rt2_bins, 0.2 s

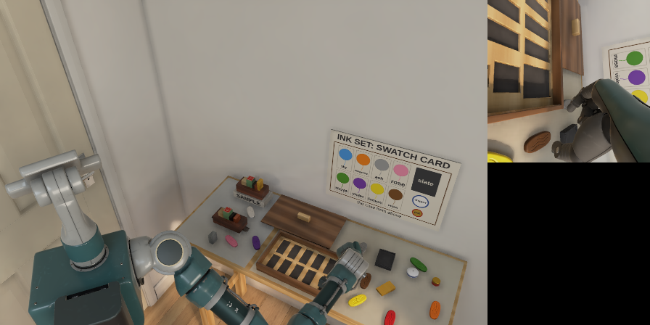R 102 -730 73, -1 -52 -85, 100 -3 1, 32, tips 15 15 124, 15 79 125, 6 44 74, -10 40 66, -21 40 59. Base. Camera -611 -182 1177, 76 -21 -61, -31 -95 -6

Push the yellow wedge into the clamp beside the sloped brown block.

0 103 109 122 108 129 142 170 128 128 128 128 128 128 128 128 128 128 128 128 128 128 128 128 128 128
